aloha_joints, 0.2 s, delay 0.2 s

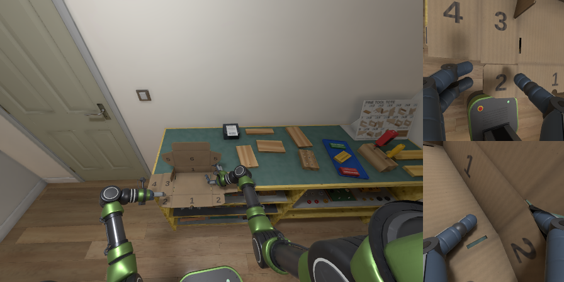R joints 3 11 75 53 -82 -8, 643 -77 31, 74 56 -38, 67 -56 48, 54, tips 0 -31 144, 12 34 147, -12 47 145. L joints 21 2 99 63 -104 70, 517 218 58, 35 -34 -87, -16 -94 30, 54, tips 0 36 146, 12 -35 146, -12 -35 146. Torso joints 682. Base. Camera 110 -12 840, 70 -10 -71, -15 -99 0
[0.360, 0.038, 1.733, 1.103, -1.812, 1.220, 0.43, 0.000, 0.036, 0.146, 0.012, -0.035, 0.146, -0.012, -0.035, 0.146, 0.046, 0.190, 1.304, 0.932, -1.425, -0.145, 0.43, 0.000, -0.031, 0.144, 0.012, 0.034, 0.147, -0.012, 0.047, 0.145, 0.682, 0.000, 0.000, 0.000]

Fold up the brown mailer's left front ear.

[0.373, 0.029, 1.539, 1.154, -1.821, 1.059, 0.44, 0.000, 0.036, 0.145, 0.012, -0.035, 0.146, -0.012, -0.035, 0.146, 0.048, 0.196, 1.253, 0.963, -1.414, -0.169, 0.40, 0.000, -0.033, 0.145, 0.012, 0.031, 0.146, -0.012, 0.038, 0.146, 0.681, 0.000, 0.000, 0.000]
